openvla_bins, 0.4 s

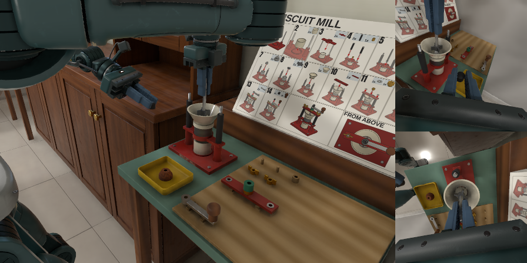R 18 -111 770, -3 89 46, 72 -30 62, 7. L -126 -79 753, 81 58 -12, -42 41 -81, 17. Base. Camera 466, 3 -88 -47

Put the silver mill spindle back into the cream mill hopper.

127 138 134 128 128 128 0 128 128 128 128 128 128 1 128 128 128
